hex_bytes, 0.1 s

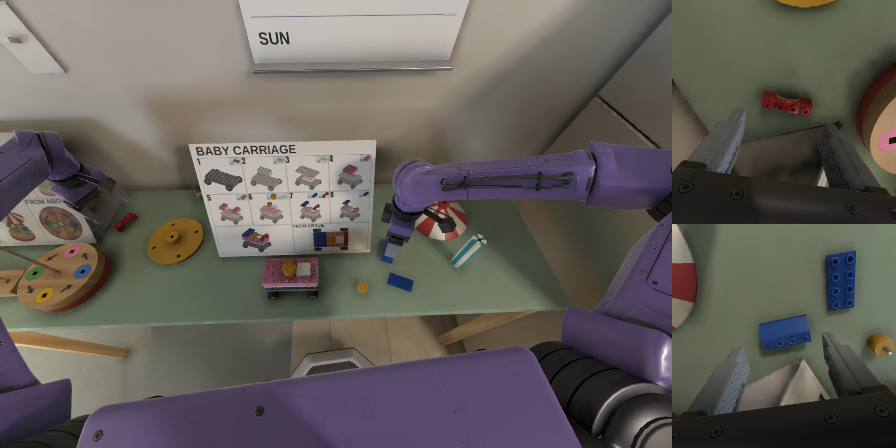R 150 541 313, 0 100 0, -33 0 -94, 76. L -629 540 412, -11 99 5, -42 0 -91, 76. Base. Camera 617, 0 83 55, 100 0 0

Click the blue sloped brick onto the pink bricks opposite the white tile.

8017FF88E7FE7FF7E532580080080080080080031E800800800
